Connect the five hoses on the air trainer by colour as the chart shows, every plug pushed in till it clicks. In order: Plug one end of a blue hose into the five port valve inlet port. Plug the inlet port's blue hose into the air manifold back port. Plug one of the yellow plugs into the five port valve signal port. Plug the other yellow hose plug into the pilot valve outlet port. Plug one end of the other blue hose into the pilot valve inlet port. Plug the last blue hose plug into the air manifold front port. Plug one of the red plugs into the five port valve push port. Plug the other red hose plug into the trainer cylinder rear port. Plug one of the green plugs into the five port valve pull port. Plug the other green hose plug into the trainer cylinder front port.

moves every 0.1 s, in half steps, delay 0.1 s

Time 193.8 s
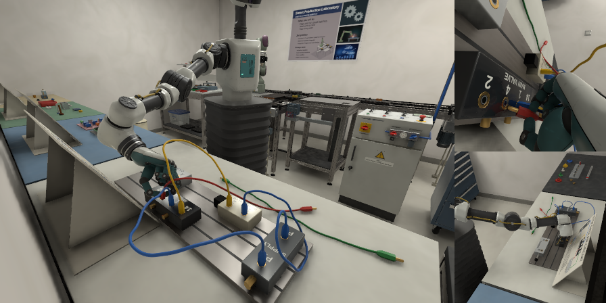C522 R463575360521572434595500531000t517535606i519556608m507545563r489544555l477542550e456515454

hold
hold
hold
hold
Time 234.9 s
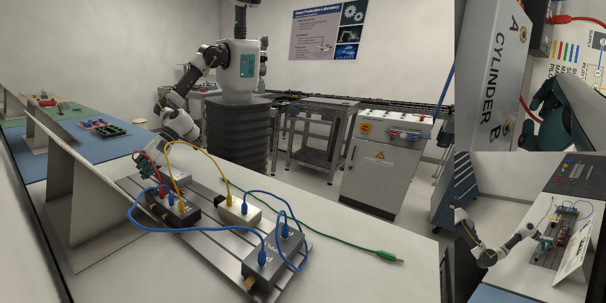C522 R432582404429571499510508401004t517533606i518560608m507544574r490540566l478539560e431546502

Rt500503500i500495500
Rt500503500i500495500
Rt500503500i500495500
Rt500503500i501495500
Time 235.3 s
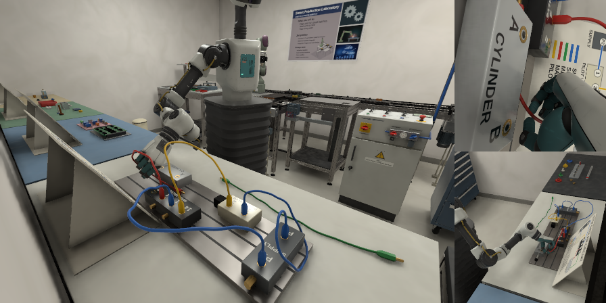C522 R432582404429571499510508401000t517536606i519554608m507544574r490540566l478539560e431546502

Rt500503500i501495499
Rt500504499i501495498
Rt500502498i500497498
Rt501505497i501494496m500500498r500500498l501500498
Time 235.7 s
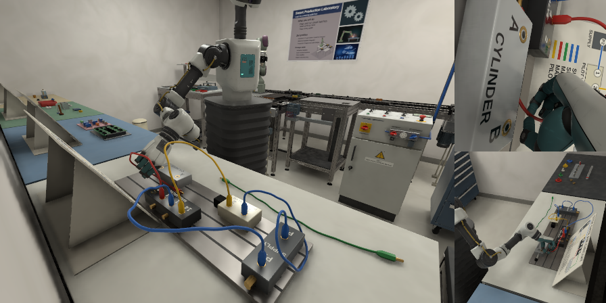C522 R432582404429571499510508401000t517536607i519552609m507544574r490540566l478539560e431546502

Rt501508495i502492494m500500497r500500497
Rt501509495i502491494m500500497r500500497l501500497
Ri502492495m500500497r500500497
Rm500500497r500500497l501500497
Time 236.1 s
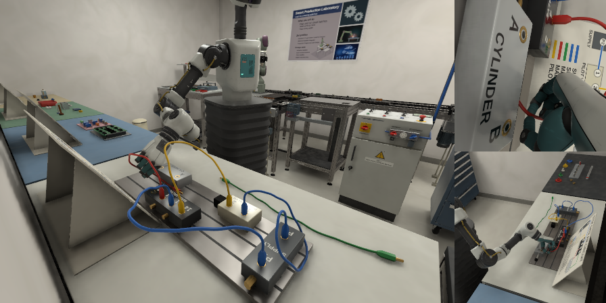C522 R432582404429571499510508401000t518537606i519552607m507544571r490540563l479539557e431546502

Rm500500497r500500497
Rm500500497r500500497l500500498
Rm500500497r500500497l500500498
Rm500500497l500501498
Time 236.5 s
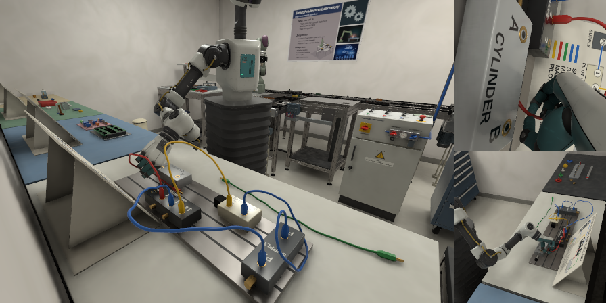C522 R432582404429571499510508401000t518537606i519552607m507544567r490540560l479539554e431546502

Rm500500497r500501498l500501498
Rm500500497
Rm500501498l500501499
Rr499501499
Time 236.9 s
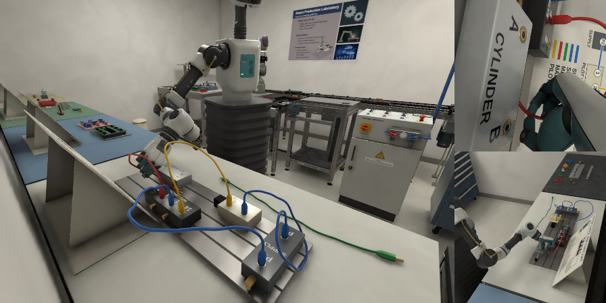C522 R432582404429571499510508401000t518537606i519552607m507545563r490541557l479541551e431546502

Rl500501499
Rr500501499l500501499
Rr500502499
R505484503
R509460504497504501500
R515438505497508501500
R523426506496510500500
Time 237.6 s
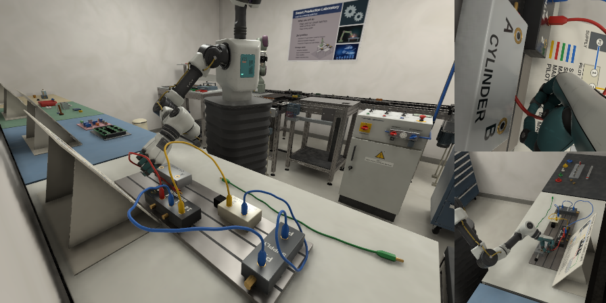C522 R433578405429570499509507401000t518537606i519552607m507545563r490543556l478542551e430545500

R533424509494508499500
R545428512490508498500
R557442515492506494500
R567460518495502491500
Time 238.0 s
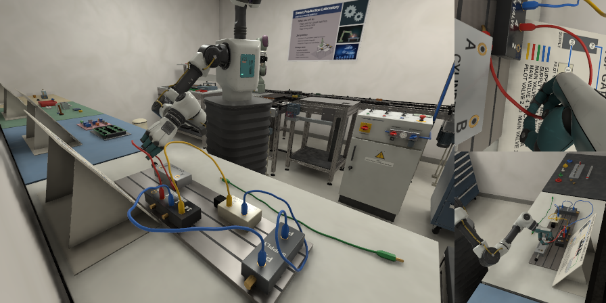C522 R440564407430571499503502400000t518537606i519552607m507545563r490543556l478542551e433546497

R573474518498500486500
R578486516499498482500
R580492513500496480500
R582496509502494481500
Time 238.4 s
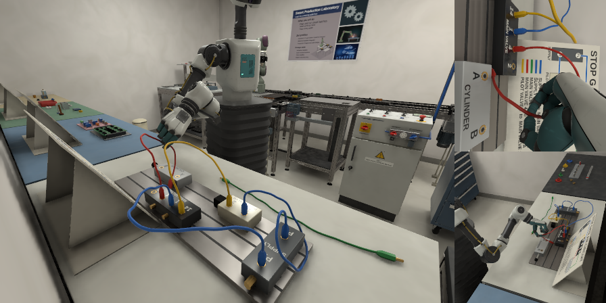C522 R455560410438578498504500400000t518537606i519552608m507545563r490543556l478542551e447555496

R582496505503492479500
R579498501504490478500
R579502495502490477500
R578504492502490477500
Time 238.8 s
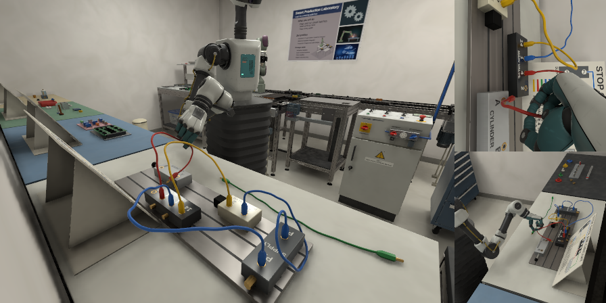C522 R471560410450587496509501400000t518537606i519552608m507545563r490543556l478542551e462560494

R577504485502490477500
R575504480504490478500
R575506475504490478500
R573508470504490478500
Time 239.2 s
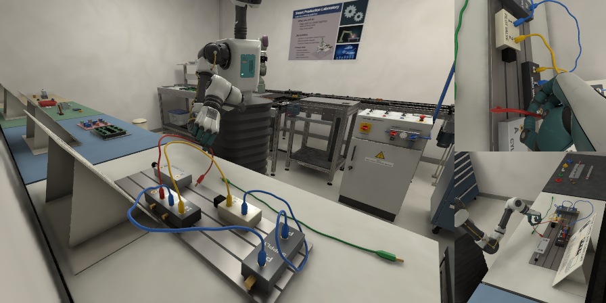C522 R486562406464593495516501401000t518537606i519552608m507545563r490543556l478542551e475561491

R569510466504492478500
R566512462504492478500
R563516459504492478500
R561518458503494479500
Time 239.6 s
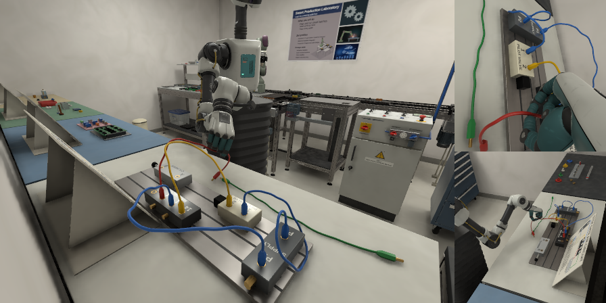C522 R501565399479598496522501403000t518537606i519552608m507545563r490543556l478542551e483559486

R557518458504496482500
R551516462503496484500
R534512474501496487500
R516504490
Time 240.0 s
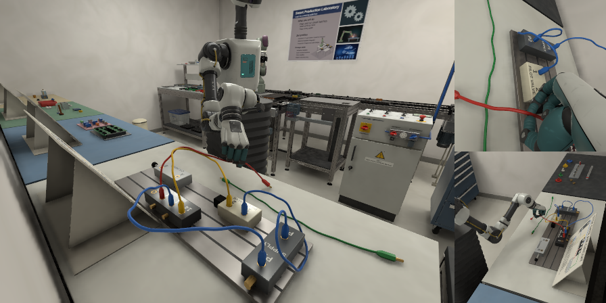C522 R512569390491600499525501403000t518537606i519552608m507545563r490543556l478542551e488556482

R504498500
hold
hold
hold
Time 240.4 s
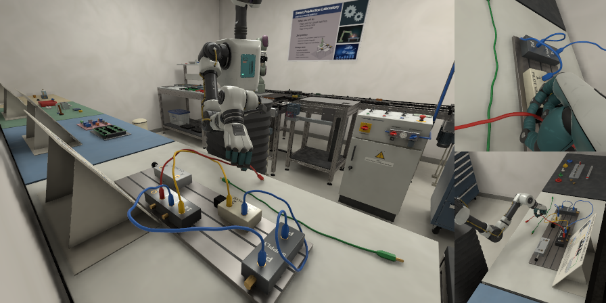C522 R513570389493600498526500403000t518537606i519552608m507545563r490543556l478542551e488556482

hold
hold
R504476495499506502500
R506458487498514504500
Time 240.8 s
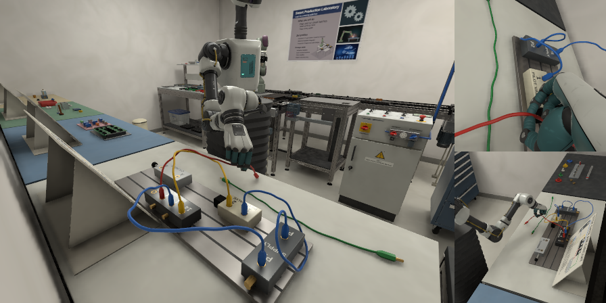C522 R513570389493600498526500403000t518537606i519552608m507545563r490543556l478542551e489555481

R514446475498520504500
R520452467500524504500
R524466458499526502500
R528484453500526500500
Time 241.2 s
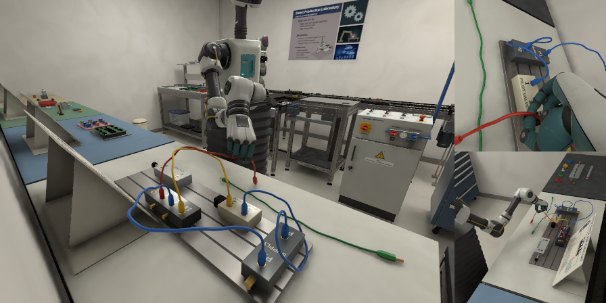C522 R515561383490600499512500401000t518537606i519552608m507545563r490543556l478542551e498548474

R526510457499522497500
R522532466498516495500
R516550479499508493500
R512556488500502491500
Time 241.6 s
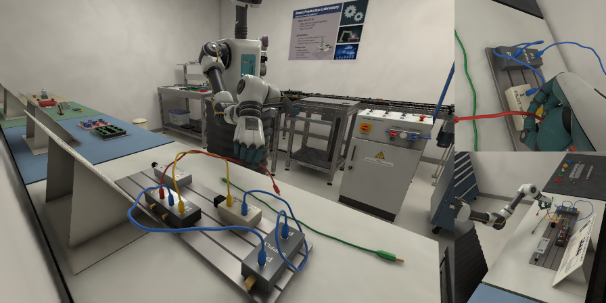C522 R520565375493600501498500400000t518537606i519552608m507545563r490543556l478542551e503544471

R508560497499498493500
R504560500499498493500
R504556502499496493500
R502544501
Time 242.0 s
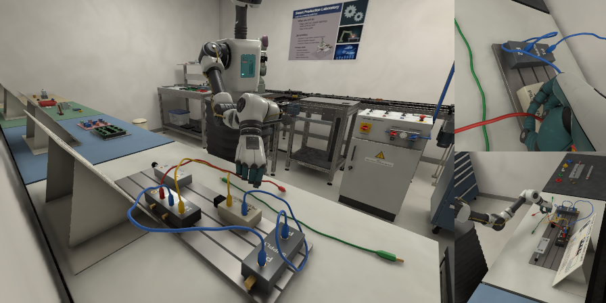C522 R522577374498600501499501400000t518537606i519552608m507545563r490543556l478542551e501547473

R500526504499498497500
hold
R501496503
hold
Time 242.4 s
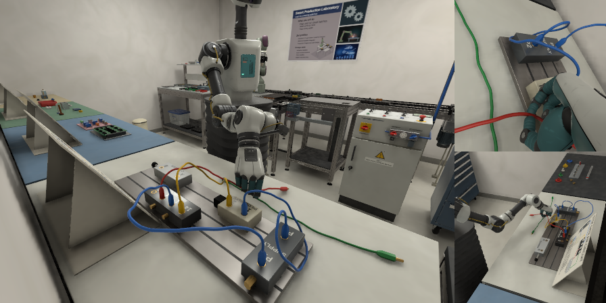C522 R522582374500600500500500400000t518537606i519552608m507545563r490543556l478542551e501548474

hold
hold
R501496503
hold
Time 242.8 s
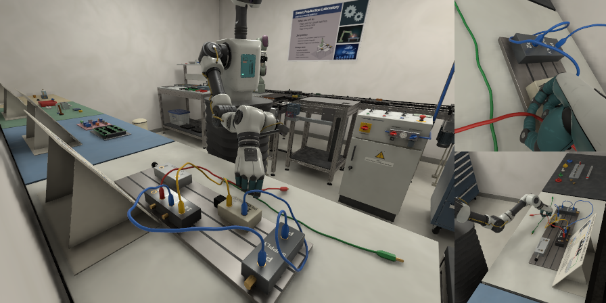C522 R522582374500600500500500400000t518537606i519552608m507545563r490543556l478542551e501548474

R500494504
hold
R501496503
hold
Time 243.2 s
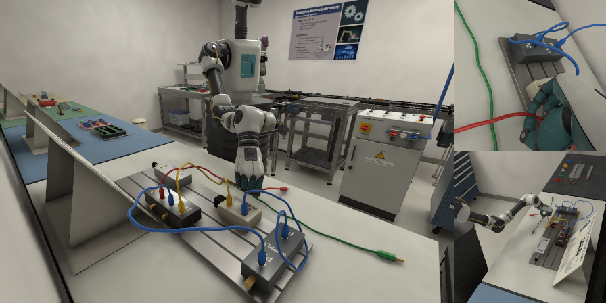C522 R522582374500600500500500400000t518537606i519552608m507545563r490543556l478542551e500548474

hold
hold
Rt500507497i501494496r500500501l500500501
Rt500501499i500502499m500498503r500498503l500500503
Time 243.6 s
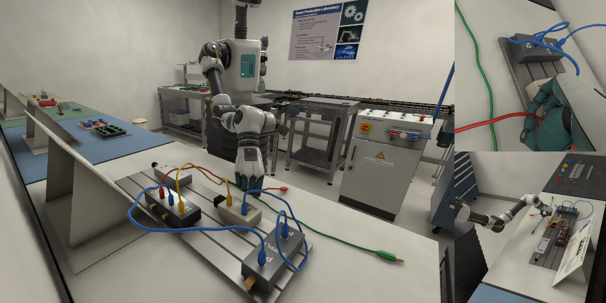C522 R522582374500600500500500400000t518537606i519552608m507545563r490543556l478542551e501548474

Rt500493500i499511500m499500506r500499505l501498507
R501494503t500490502i498514500m499499507r500499505l500498504
Rt500491503r500499503l500499502
Rt500496500m500500502r500500502l500500502
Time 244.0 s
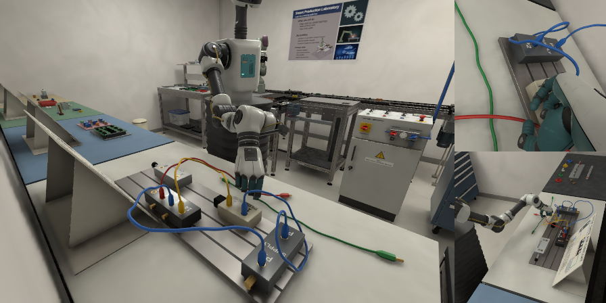C522 R522582374500600500500500400011t517528607i517565608m506543570r490541562l478540556e501548474

Rt500499499i500501500m500500504r500500502
Rr500500502
R500496504r500500502l501500501
Rr500500502
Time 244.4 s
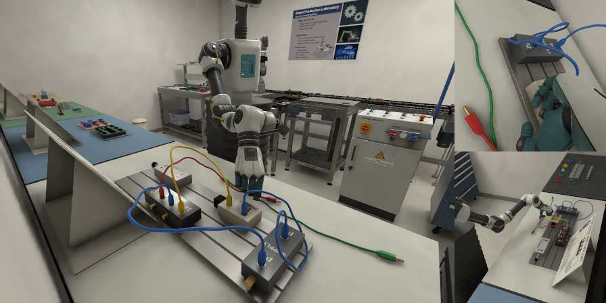C522 R522582374500600500500500400013t517527606i517567608m506543574r490541564l478540558e501548474

R503480508
R509452513r500499501l500499501
R514448537502494496500
R516476571507482490500
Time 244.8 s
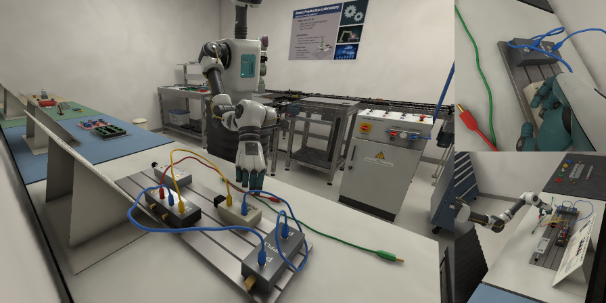C522 R523575376501600500501500400013t517527606i517567608m506543574r490540566l479539559e501548475

R515510586511472485500
R516524571512466484500
R517526550513464482500
R520524533513464482500
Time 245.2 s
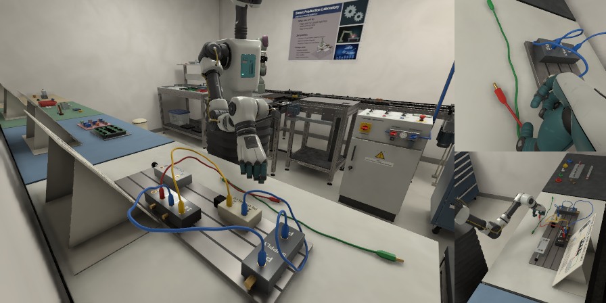C522 R527579390510599509522506403013t517527606i517567608m506543574r490540566l479539560e494555482

R521518525511464481500
R521512521509464480500
R522508519508464477500
R525504514507466475500
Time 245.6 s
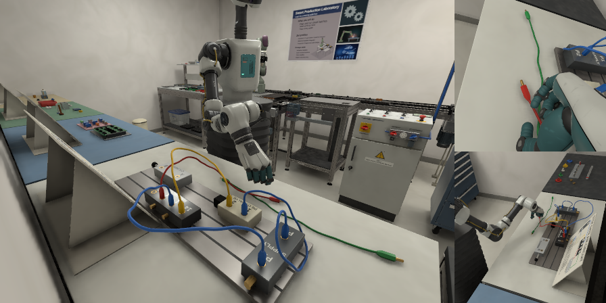C522 R532582395520596519547508412013t517527606i517567608m506543574r490540566l479539560e488555481

R529500500505466476500
R535496481503468475500
R539490467501472478500
R537488462500480487500
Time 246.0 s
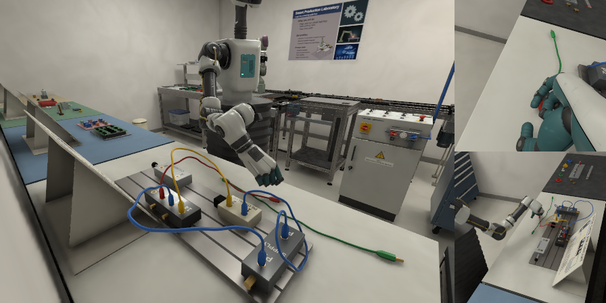C522 R539582392530591527566501425013t517527606i517567608m506543574r490540566l479539560e487549473

R527488471497490492500
R515492487
R503496499498500499500
hold
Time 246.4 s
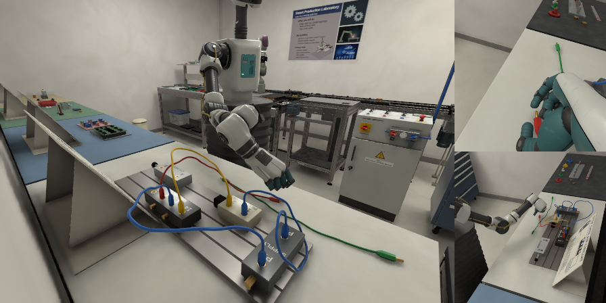C522 R542581388532591528569498428013t517527606i517567608m506543574r490540566l479539560e490545468

hold
R497496503500510500500
R492496503500522500500
R489496504500532500500
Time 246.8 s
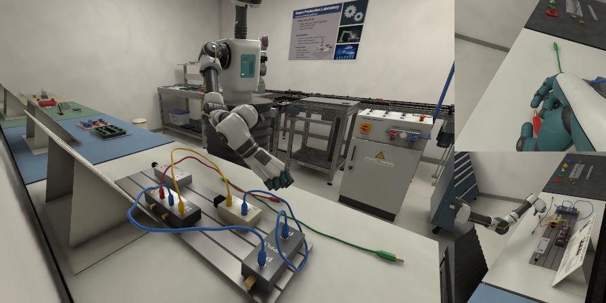C522 R541581388534591526564498423013t517527606i517567608m506543574r490540566l479539560e489547470

R488496503500538500500
R486496502500540500500
R486498502500540500500
R486496502500540500500
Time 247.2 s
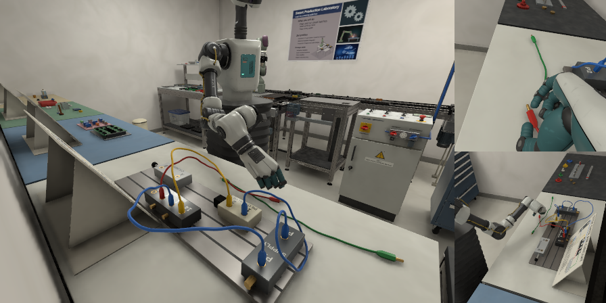C522 R538581387539590516542498409013t517527606i517567608m506543574r490540566l479539560e487553477

R486496502500540500500
R486496502499540502500
R488496503499540502500
R488496503499538502500
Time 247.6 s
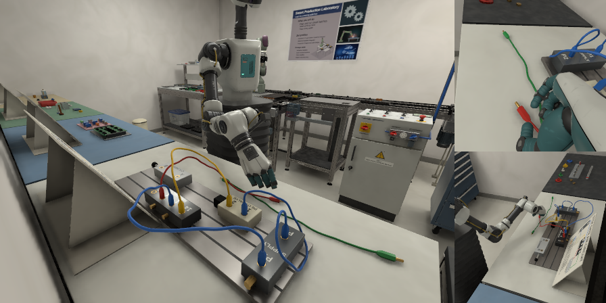C522 R535581387542591505515498401013t517527606i517567608m506543574r490540566l479539560e489557484

R488498503500538500500
R487496500500540500500
R488498503500540500500
R488498503499540502500
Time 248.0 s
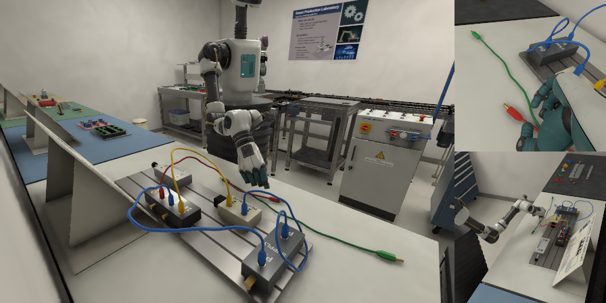C522 R533581386542591493487498401013t517527606i517567608m506543574r490540566l479539560e493559489

R489498504499536502500
R490496502500530500500
R493496501500522500500
R497496501500514500500
